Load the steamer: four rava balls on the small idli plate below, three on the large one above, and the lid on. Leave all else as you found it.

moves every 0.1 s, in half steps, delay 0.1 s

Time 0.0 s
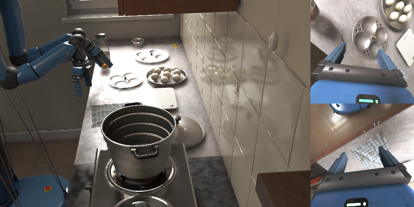C530 R410696617500600500526500597094e340662586 L423708714554583515562474426094e321673669

hold
B502499496
B508497487
B515495475
B522493464
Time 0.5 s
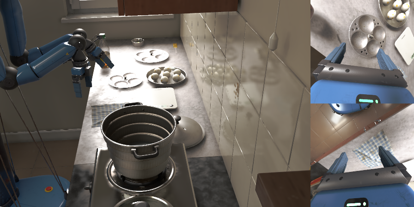C530 R411695613500600500529500596094e341662585 L427708710554583513560473425094e323673668

B527490455
B531488448
B533487444
B533488444
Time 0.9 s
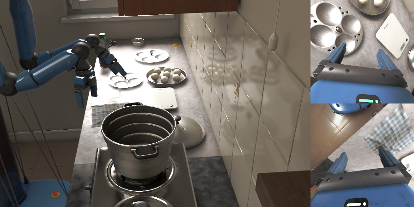C530 R419696588500600500542500591094e345662572 L449708681555583506548473417094e338673656

B531488447
B528489452
B523491459
B517494469
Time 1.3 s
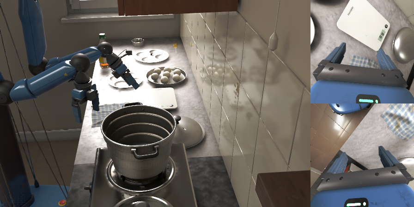C530 R423696559500600500556500583094e347662555 L467708647556583497535474410094e355673640

B511497481
hold
hold
hold
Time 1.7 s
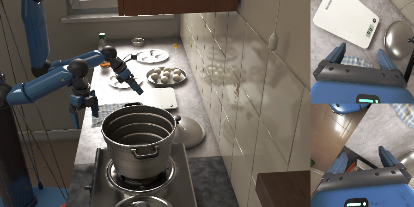C530 R423696551500600500560500580094e347662548 L471708636555583495530474408094e360673632

hold
hold
hold
R495496485500504496500 L507502515501496502464 B500500500
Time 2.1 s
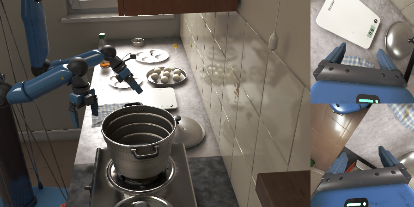C530 R423696552500600500560500580094e347662549 L471708637555583494530473408094e360673633

R488490470502510490500 L511504539503492503500
R477484451503516483500 L516506568506488504500
R470478435504522476500 L524508590507484506500
R468474422505524473500 L528510599508482507500
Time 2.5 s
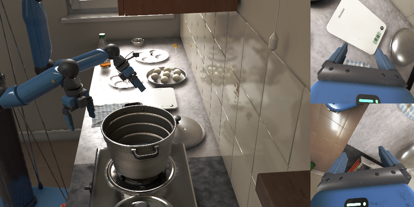C530 R419693543510599501567492574094e341665546 L474709648554584501537477410077e364673633

R468470418503524474500 L529510601508480507500
R468466416503524474500 L528510604508480507500
R468462416503524474500 L528510604510480507500
R466456417503524474500 L528510604510480507500
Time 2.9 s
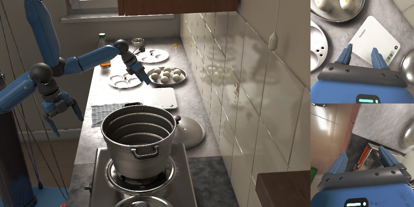C530 R412686525531595501576475560094e328670542 L481712671548587513551484415058e376673637

R464452418502522477500 L528510604508480507500
R465448415502522477500 L528510604508480507500
R464446413504522476500 L527508602510480508500
R463446411504522476500 L528508599510480508500
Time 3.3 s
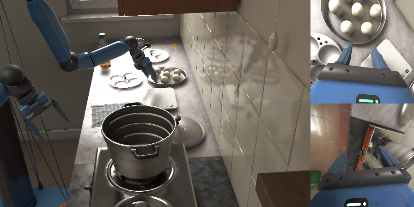C530 R404675506548588497579458545094e320671539 L487714694540588524564492423058e390670644

R468450416503520479500 L527508596510480507500
R475462437501516484500 L520506572506486504500
R483474459499512489500 L513504547503490503500
R491486480 L506500523
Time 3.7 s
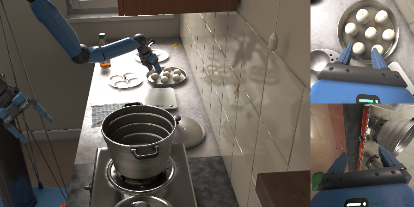C530 R398665490560580492577446534094e318671535 L492716712532588534573499432058e402665653

hold
R499500498500500500500 L499500498
hold
hold
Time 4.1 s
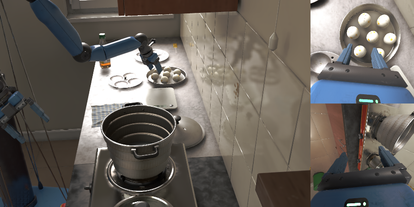C530 R397664489561579491577445533094e318671534 L492716714531588535574500433058e404663654

hold
L496514500
L491530500
L493542499
L497542499
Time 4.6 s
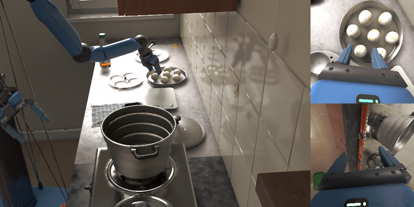C530 R397664489561579491577445533094e318671534 L491720714531588535574500433058e403664654

L500534500
L500522500
L500510500
hold
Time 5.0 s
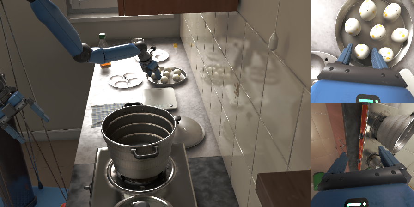C530 R397664489561579491577445533094e318671534 L491727714531588535574500433058e404663654

hold
L498500501500500500480
hold
hold
hold
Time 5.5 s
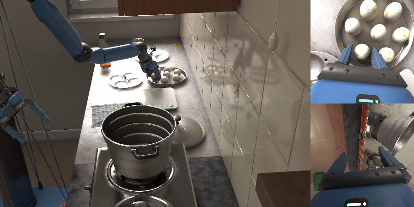C530 R397664489561579491577445533094e318671534 L491728714531588535574500433051e404663654

hold
hold
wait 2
L496472500500498500500
L487446501500496500500
